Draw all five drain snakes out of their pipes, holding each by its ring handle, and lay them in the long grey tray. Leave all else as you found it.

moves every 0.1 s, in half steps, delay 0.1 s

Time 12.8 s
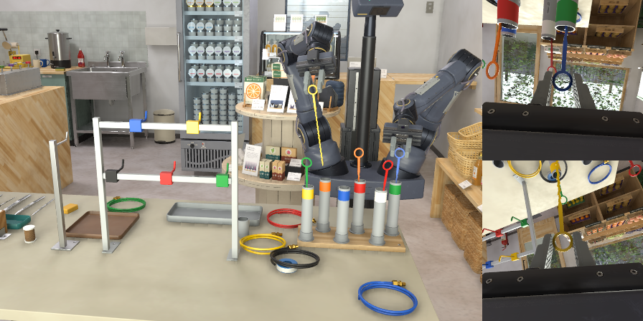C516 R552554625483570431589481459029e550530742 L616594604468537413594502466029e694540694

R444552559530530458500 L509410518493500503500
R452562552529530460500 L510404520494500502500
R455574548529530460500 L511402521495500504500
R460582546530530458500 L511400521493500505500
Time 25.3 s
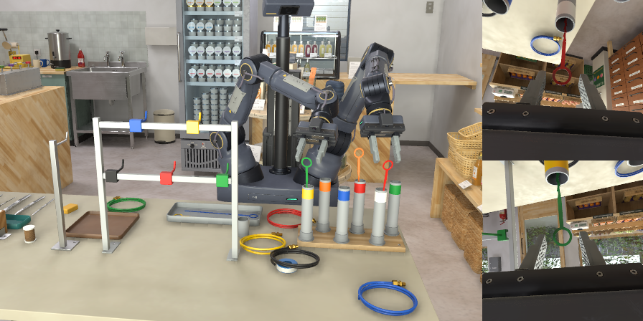C516 R547595585466552422592500461048e515543686 L600595577503577436600502508048e618535689

R492506490 L499510492
hold
hold
R499498503
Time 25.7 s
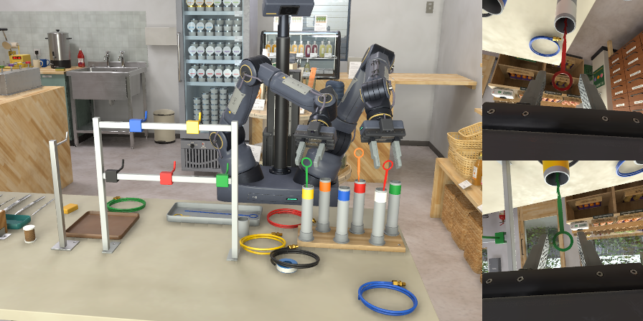C516 R546596583467552421592499461034e515544685 L600597576504577436600502508041e618535687

hold
hold
R499498503500500500492
hold
L499498503500500500504
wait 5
R499498503
hold
hold
R502478510496500501500e497496503
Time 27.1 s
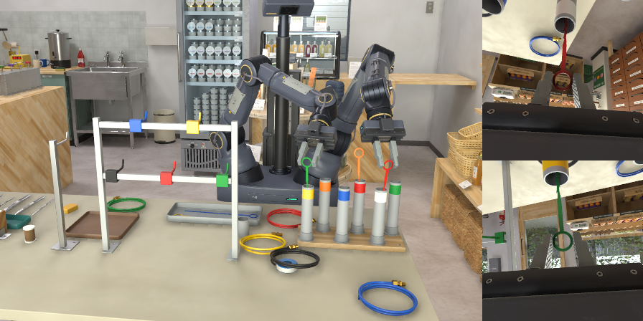C516 R546596583467552421592499461029e515544685 L600597576504577436600502508029e618535688

R504454516491500504500e494490513
R507428523487500505500
R507412527485500506500
R509404529483500507500
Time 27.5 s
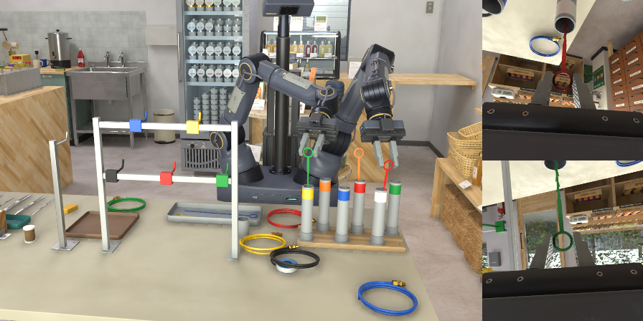C516 R548585586466545418592500461029e514540690 L600597576504577436600502508029e618535688

R508402529482500509500
R510402530482500509500
R508402531483500507500 L497494503
R502404532484502504500 L498474505498500501500
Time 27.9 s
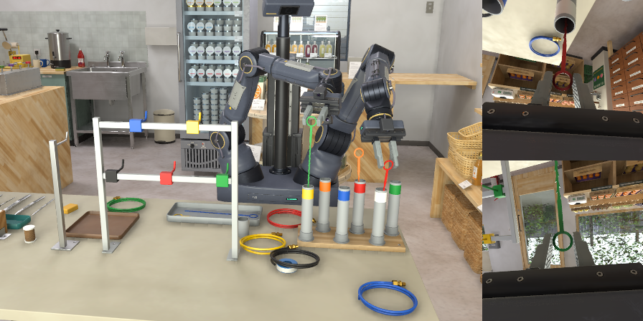C516 R550567592464534413592500462029e514537696 L600597576504577436600502508029e618535687

R489408537486504502500 L497450508496500500500
R448446543495508493500 L494424511492500497500
R406486545506512483500 L495406515490500497500
R384508545512514476500 L493398516488500498500
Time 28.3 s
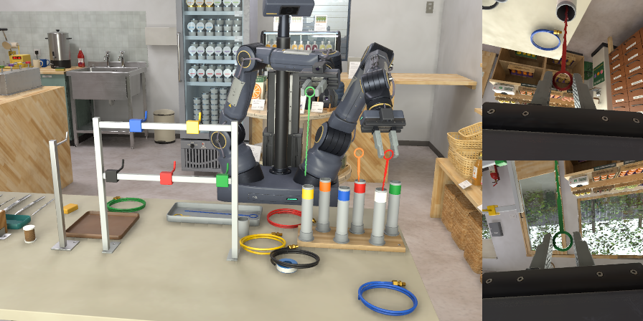C516 R546550599461527412591497459029e510533703 L599587577504575434600501508029e617534691

R382514545516516474500 L495398515488500498500
R383516547516516476500 L495398515490500497500
R385516546516516476500 L493400516491498499500
R381520548515518472500 L482404525495494504500
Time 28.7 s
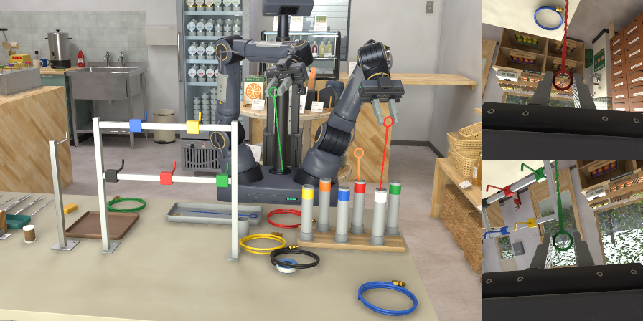C516 R521552609458542420585486449029e491527712 L599565580505569428600501508029e617532697

R385526546517518472500 L464424534504488509500
R390538547520518468500 L438468549519480520500
R393548550522522463500 L418508559532472530500e489504468
R404558550521524461500 L413530561535468533500e488506464
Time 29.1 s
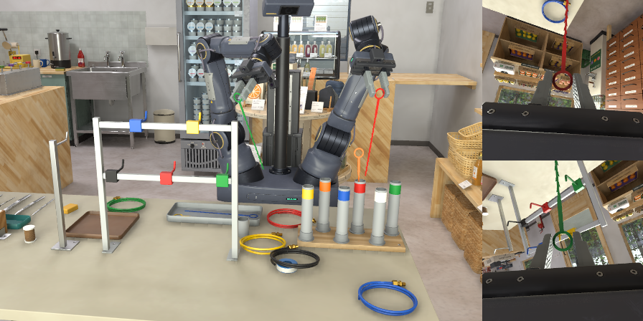C516 R496559619460561432573476436029e474527722 L591550587505573432598509517029e615532697

R408570550524526458500 L414542560538468534500
R418580548526526457500 L418552559538468536500
R430582546526526457500 L427562553538468536500
R434584544525526455500 L431574549538468536500
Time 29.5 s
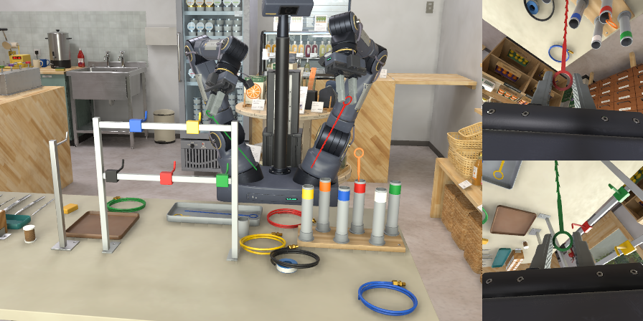C516 R475576630473584453547469417029e463530731 L571560601497590457584525547029e611533689

R434582544525526455500 L437580547538468536500
R436582545525526455500 L440582544538468534500
R440580544526526457500 L442580543536470535500
R437582543526526457500 L440584544537470537500
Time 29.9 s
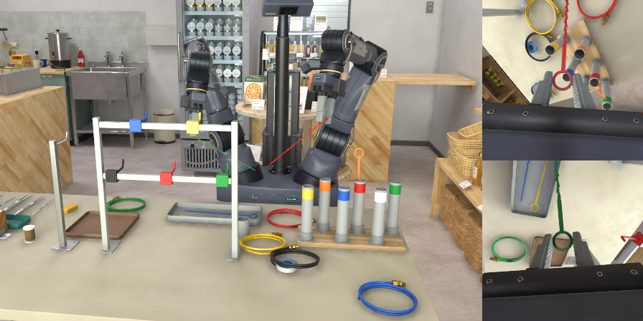C516 R461595639497596474519475405029e461530732 L557578611480596481563527573029e611534686

R441578541526526457500 L441582541537468537500
R441576541524526458500 L440582539538468536500
R445568535521524461500 L442576538536470535500
R457554528518518469500 L442576538536470535500
